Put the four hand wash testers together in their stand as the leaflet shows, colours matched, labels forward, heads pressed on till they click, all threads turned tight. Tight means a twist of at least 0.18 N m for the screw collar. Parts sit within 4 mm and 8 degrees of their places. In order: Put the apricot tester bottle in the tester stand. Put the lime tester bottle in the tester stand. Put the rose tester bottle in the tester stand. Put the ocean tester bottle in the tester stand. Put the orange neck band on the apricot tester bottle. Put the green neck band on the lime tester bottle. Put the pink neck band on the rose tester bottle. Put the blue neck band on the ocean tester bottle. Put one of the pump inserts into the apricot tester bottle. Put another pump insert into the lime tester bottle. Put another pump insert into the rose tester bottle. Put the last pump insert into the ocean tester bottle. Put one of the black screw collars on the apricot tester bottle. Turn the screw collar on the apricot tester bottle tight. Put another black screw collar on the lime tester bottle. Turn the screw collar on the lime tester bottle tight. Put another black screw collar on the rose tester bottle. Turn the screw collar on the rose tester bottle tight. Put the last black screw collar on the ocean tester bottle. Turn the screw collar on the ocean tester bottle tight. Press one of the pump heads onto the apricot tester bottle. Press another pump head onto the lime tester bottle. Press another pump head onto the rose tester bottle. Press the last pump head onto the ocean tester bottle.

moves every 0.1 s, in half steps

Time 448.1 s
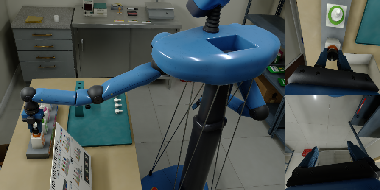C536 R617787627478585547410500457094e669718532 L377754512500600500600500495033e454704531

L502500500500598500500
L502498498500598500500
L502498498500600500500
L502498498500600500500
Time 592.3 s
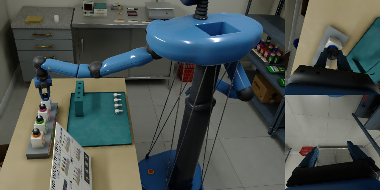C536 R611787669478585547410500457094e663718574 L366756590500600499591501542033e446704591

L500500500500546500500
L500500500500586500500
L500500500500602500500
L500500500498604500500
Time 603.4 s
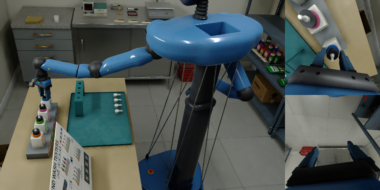C536 R611787669478585547410500457094e663718574 L366757590500600500417500555045e446703591

L502466500
L505438505500498500503
L526456532498482502500
L550492562499462506500
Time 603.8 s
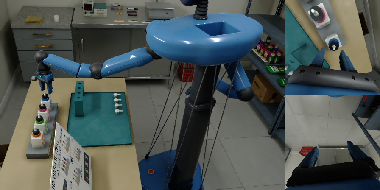C536 R611787669478585547410500457094e663718574 L370748594498600499412499547048e447706592

L563514578502450512500
L568518581505442517500
L571512574512440522500
L571504566519440525500
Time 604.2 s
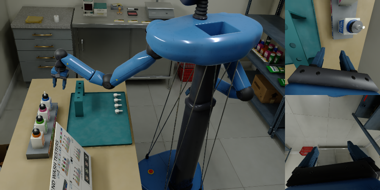C536 R611787669478585547410500457094e663718574 L383751609485599501402485511048e463728600

L574496557522440522500
L577492553526442520500
L580492548527442515500
L583496543527440511500
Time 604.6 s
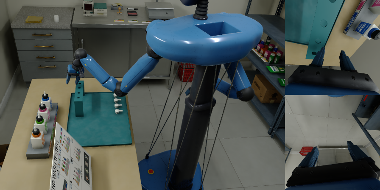C536 R611787669478585547410500457094e663718574 L402749622466594509414472458048e481742602

L590506536526440507500
L597518531523440504500
L604530525520440500500
L610538522516444497500
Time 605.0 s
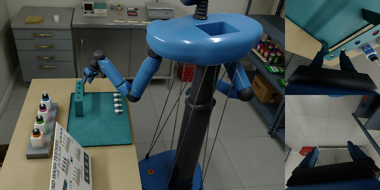C536 R611787669478585547410500457094e663718574 L421752628459591507439479424048e501751602

L612542522513452493500
L614544521515460493500
L614546523513470492500
L614546523510478488500
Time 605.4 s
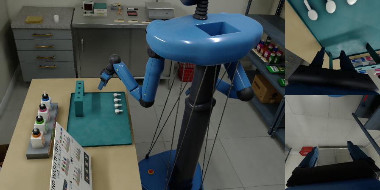C536 R611787669478585547410500457094e663718574 L450763633463593504466491406048e522756595

L613550526510484486500
L611556526507488484500
L606558523505494483500
L597556518503496483500
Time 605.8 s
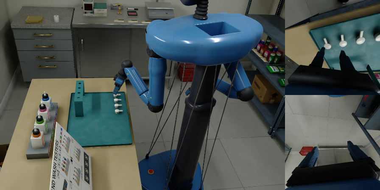C536 R611787669478585547410500457094e663718574 L471773638471596506473497404048e536756584

L584548513503498485500
L568538506502498487500
L539522503
L513508502
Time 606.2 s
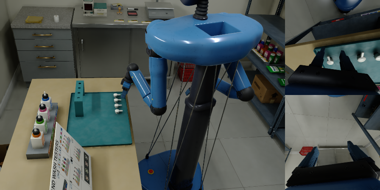C536 R611787669478585547410500457094e663718574 L485781639479598506474500403048e540754575

L502502500
hold
R500498500 L500498500
R500490500e500490500 L500490500e498490502
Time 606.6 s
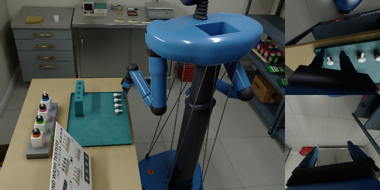C536 R611787669478585547410500457094e663718574 L485781639479598506474501403048e540754575

R500474500e500474500 L500474500e498474502
R500460500e500462500 L500460500e498462502
R500452500e500458498 L500452500e497460505
R500452500e500458498 L500452500e497462505
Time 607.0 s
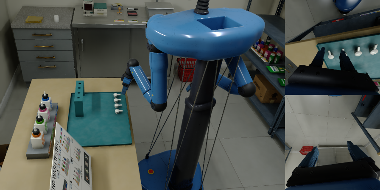C536 R611778669478585547410500457094e663711574 L485772639479598506474501403048e540747575

R500458500e502460500 L500458500e498462502
R500470500e500464502 L500470500e502460498
R500486500e498476502 Le503470495
L500498500
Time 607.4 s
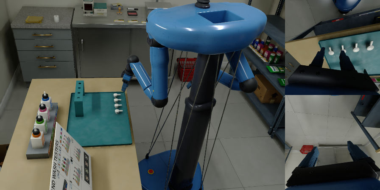C536 R611772669478585547410500457094e663703574 L485767639479598506474501403048e540739575

hold
hold
hold
B500500501
B500499510
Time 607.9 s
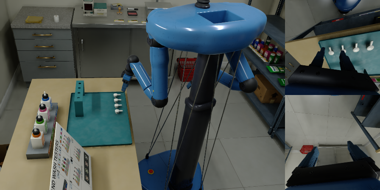C536 R611772669478585547410500457094e663703574 L485767639479598506474501403048e540739575

B499498526
B498497542
B498496551
B498496550
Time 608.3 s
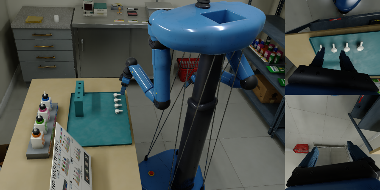C536 R604772671472585544416500446094e667703583 L482767627479598504486501401048e544739570

B499497541
B499499524
B500500513
B501501519
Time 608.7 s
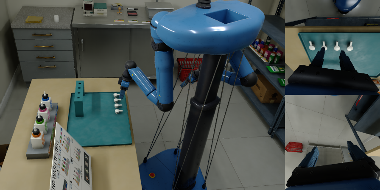C536 R598772672469585542420500440094e668703590 L481766619478598502494501400048e548739566

B501502535
L500500500 B501503548
B502503551
B502502545
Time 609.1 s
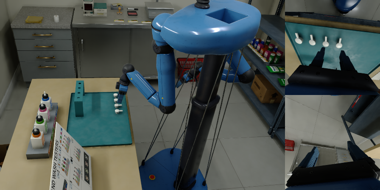C536 R587772673463585537429500429094e667703601 L478767604478598499508501400048e551739561

B501501530
B500501513
hold
hold
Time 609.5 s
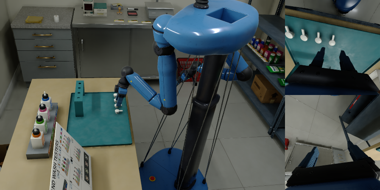C536 R582772673461585535433500426094e666703605 L477767598478598498513501401048e552739559

hold
hold
L498504500
L497520505
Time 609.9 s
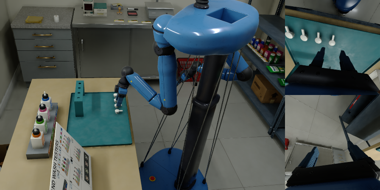C536 R582772673461585535433500426094e666703605 L477767598478598498513501401048e552739559

L495534507500500498500
L497534505
L496524501
L498514500
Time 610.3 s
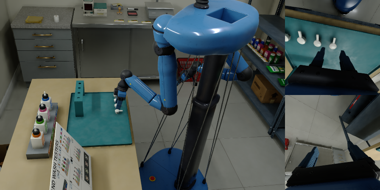C536 R582772673461585535433500426094e666703605 L476774599479598498513500401048e553739559

L500506500
hold
hold
L498512500
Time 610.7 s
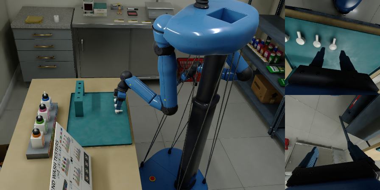C536 R582772673461585535433500426094e666703605 L476775599479598498513500401048e553739558

L498528498
L498536498
L496534499
L498530498
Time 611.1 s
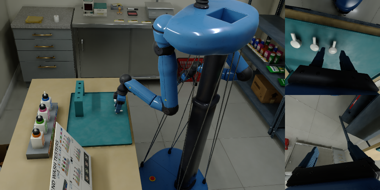C536 R582772673461585535433500426094e666703605 L475782598479598498513500401048e554739558

L500526500
L500516500
L498508500
L498504500
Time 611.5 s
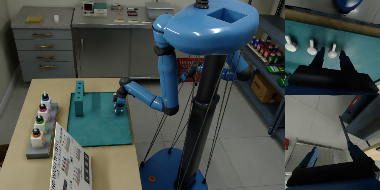C536 R582772673461585535433500426094e666703605 L475786598479598498513500401048e554738558

hold
hold
L500500500498500500460
L500500500498500500460
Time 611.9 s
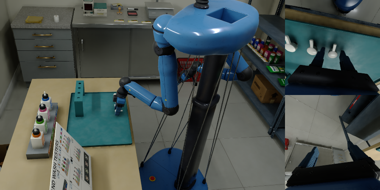C536 R582772673461585535433500426094e666703605 L475786598479598497513500401048e554738558

L500500500500500500460
hold
L502500500500500500460
L502500500500500500471
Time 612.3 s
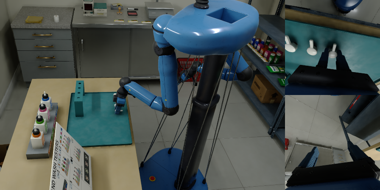C536 R582772673461585535433500426094e666703605 L475786598479598497513500401027e554738558

hold
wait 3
L498466498
L491436494500498500500
L466432470496494499500
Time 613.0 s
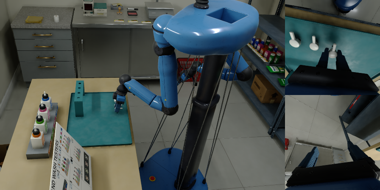C536 R582772673461585535433500426094e666703605 L474779598479598497513500401027e553739559

L441442444491490498500
L425456425489488498500
L417466414489488498500
L413470415
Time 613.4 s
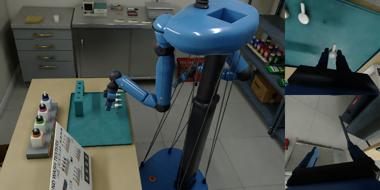C536 R582772673461585535433500426094e667703605 L459769583481598490521494402027e541741568

L412468419
L410466423500500500500
L408466424502500500500
L408468424502502500500
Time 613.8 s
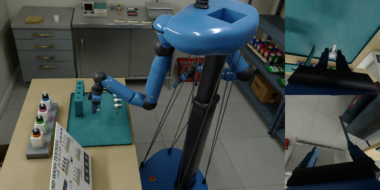C536 R582772673461585535433500426094e667703605 L439762565482598490522494403027e521740570

L408466424502502500500
L409466425502504500500
L409466425502504500500
L411466425504504499500
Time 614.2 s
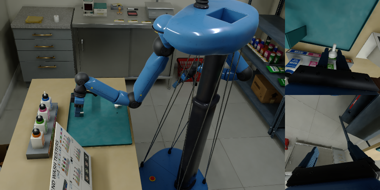C536 R582772673461585535433500426094e667703605 L419754549483598493519496402027e499733564

L410466423504504497500
L410466423504504497500
L409466425504504497500
L409464425502506500500
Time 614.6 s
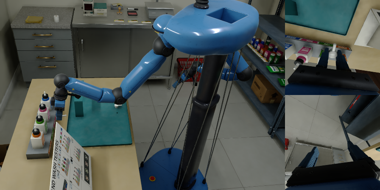C536 R582772673461585535433500426094e667703605 L399747532486599497516499401027e478719554

L409462427501506504500
L416462434499504506500
L426466441500504508500
L442480452500504510500
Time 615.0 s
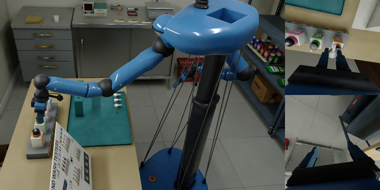C536 R582772672461585535433500426094e667703605 L382740519484599498512500401027e464700544

L458496463500504508500
L476510480
L491516494498500502500
L500516500
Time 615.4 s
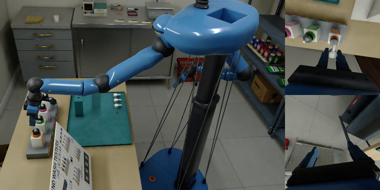C536 R582772673461585535433500426094e667703605 L375741512480598498510500401027e461694541

hold
L500502500
hold
hold
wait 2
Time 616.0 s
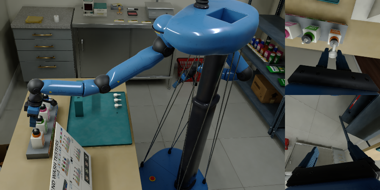C536 R582772673461585535433500426094e667703605 L375742512480598498510500401027e461694541

L502500500
L504502497502502498500
L503504495501504496500
L502504498
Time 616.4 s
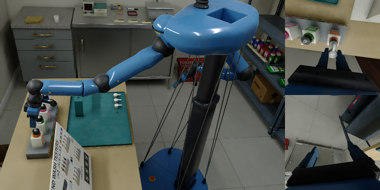C536 R582772673461585535433500426094e667703605 L375742511481598499509501400027e460693541

L500506500
L500508500
L500508500
L502510500
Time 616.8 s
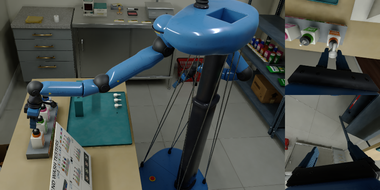C536 R582772673461585535433500426094e667703605 L375744511481598499508500400027e460693541

L502510500
L500512502
L500514502500500500500
L500518500
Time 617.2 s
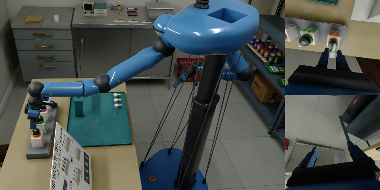C536 R582772673461585535433500426094e667703605 L375745511480598498508500400027e461693541

L500522500
L500526502
L500526502
hold
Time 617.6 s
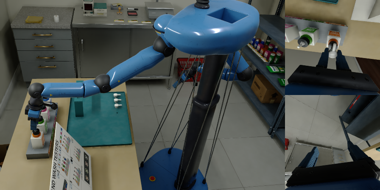C536 R582772673461585535433500426094e667703605 L375747511480598498509500400027e461694541

L500514500
L500510502
L500506502
L500502500
